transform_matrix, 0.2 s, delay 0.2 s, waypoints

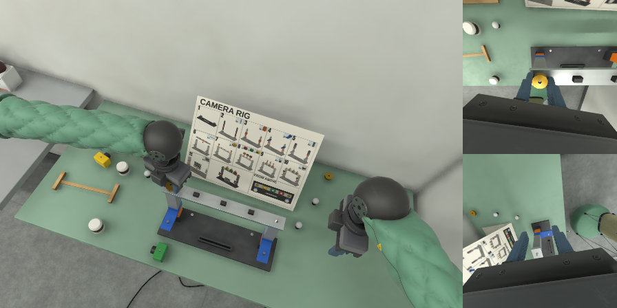R 676 -515 316, 0 0 -100, -100 -1 0, 48. L 712 -85 237, 0 0 -100, -23 -97 0, 29. Base. Camera 384 -303 978, 54 11 -83, 30 -95 8
right matrix: 0.013 -1.000 0.000 0.676 -1.000 -0.013 0.000 -0.515 0.000 0.000 -1.000 0.316; gripper: 0.048
left matrix: 0.974 -0.225 0.000 0.712 -0.225 -0.974 0.001 -0.085 0.000 -0.001 -1.000 0.237; gripper: 0.029
base: 0.000 0.000 0.000

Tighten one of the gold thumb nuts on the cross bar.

right matrix: 0.014 -1.000 -0.001 0.676 -1.000 -0.014 -0.005 -0.514 0.005 0.002 -1.000 0.316
left matrix: 0.450 -0.893 -0.002 0.713 -0.893 -0.450 -0.005 -0.085 0.004 0.005 -1.000 0.237; gripper: 0.018
